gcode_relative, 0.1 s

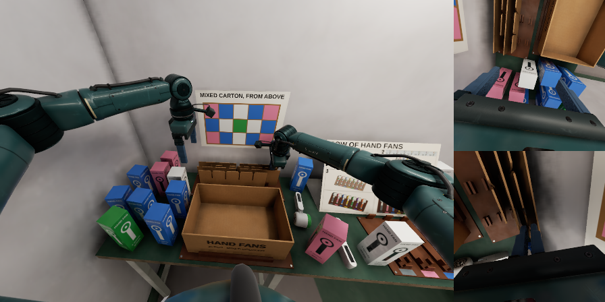R 651 -153 112, 30 1 -95, 95 2 30, 7. L 543 179 266, 0 0 -100, -100 0 0, 110. Base. Head 5 36. Camera 116 7 577, 81 7 -59, 9 -100 0

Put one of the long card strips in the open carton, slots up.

T1 G91 G1 X0.3 Y0.0 Z-1.4 A0.1 B2.1 C0.0 S8.7
